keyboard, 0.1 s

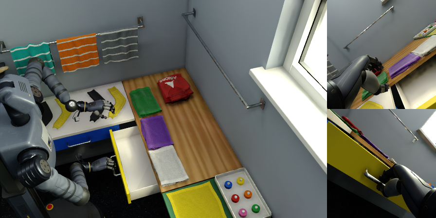R -321 1685 1127, 61 77 20, 73 -64 25, 0, tips 16 40 124, 22 54 125, 5 54 125, -12 58 121, -27 55 110. L -335 1445 1329, 61 79 9, -78 61 -11, 50, tips 15 -14 124, 21 -79 125, 4 -79 125, -12 -80 122, -27 -82 109. Base. Camera 2397, 0 73 69, 100 1 0

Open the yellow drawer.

R> thumb 1 1 0 index 0 -1 0 B -6 0 0.0
